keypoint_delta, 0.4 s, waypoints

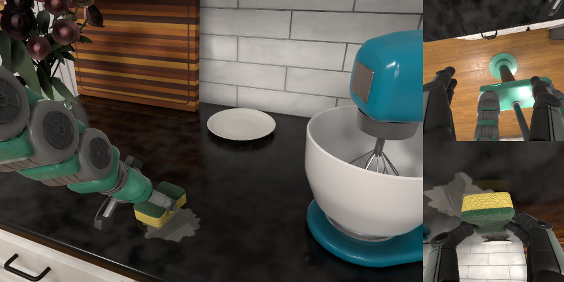R -123 431 504, 32 79 53, -86 0 51, 43, tips 0 -33 146, 12 27 147, -12 26 147. L -463 160 368, 0 100 0, 82 0 -57, 126, tips 0 75 145, 12 -74 147, -12 -74 147. Camera 456, -2 51 86, 100 3 0

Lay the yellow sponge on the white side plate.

R486488511486500508512500492t500506499i500496500m500497499 L500500500
